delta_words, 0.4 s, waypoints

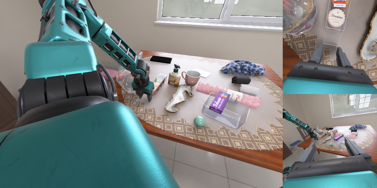R 330 179 -18, -10 7 99, 100 -2 10, 94. L 22 432 512, 14 95 28, 88 1 -48, 45. Camera 470, 0 62 78, 100 0 0

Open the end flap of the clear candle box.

R right 0 L right 2 down 13 away 1 tipaway 13 tipright 7 close 14
